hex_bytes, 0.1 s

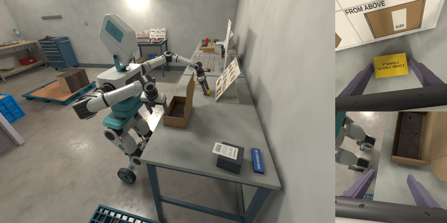R -86 529 764, 10 92 37, 96 0 -27, 89. L 328 681 1288, 36 93 -13, -35 0 -94, 100. Base. Camera 699, -4 57 82, 100 6 0

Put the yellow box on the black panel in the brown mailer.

8008008008008008004D48008008008068007F69E1800800800
